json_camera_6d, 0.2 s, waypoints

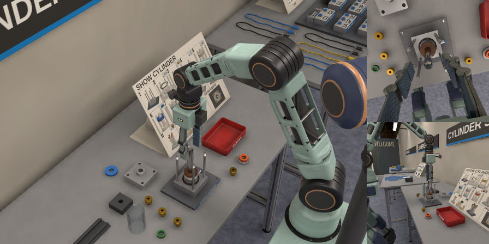R 22 80 1542, 2 74 68, 58 -56 59, 58. Camera 1289, -1 -74 -67
{"arm": {"position": [0.022, 0.080, 1.542], "rotation": [-0.816, -0.375, 0.439, 0.577, -0.562, 0.593], "gripper": 0.058}}

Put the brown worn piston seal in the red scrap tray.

{"arm": {"position": [0.025, 0.139, 1.597], "rotation": [-0.815, -0.380, 0.437, 0.579, -0.558, 0.594], "gripper": 0.058}}
